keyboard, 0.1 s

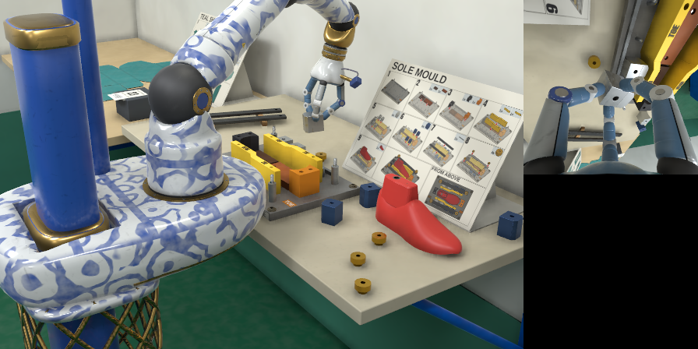R 134 535 1617, -24 97 -4, -95 -24 -20, 29, tips 0 -18 143, 22 10 145, -23 10 145. Base. Camera 1487, -1 40 92, 100 1 0

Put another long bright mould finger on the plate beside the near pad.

> x15 thumb 0 -1 0 middle 0 0 -1 B 2 -20 0.0
